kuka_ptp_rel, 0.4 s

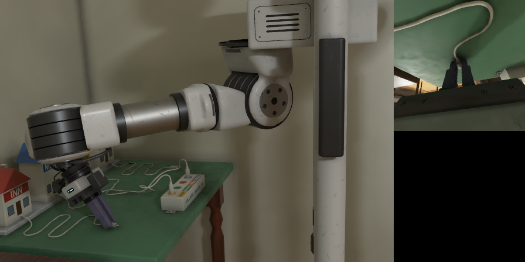R joints -41 89 104 104 69 93 122, 605 -83 815, -50 5 -86, -8 -100 0, 11. Torso joints 629. Base. Camera 140 904 1251, 23 -95 -21, -97 -22 -6

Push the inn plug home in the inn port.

PTP_REL {A1 -0.30, A2 0.60, A3 -0.72, A4 0.72, A5 -0.33, A6 0.12, A7 -0.42}
GRIP(0.3)
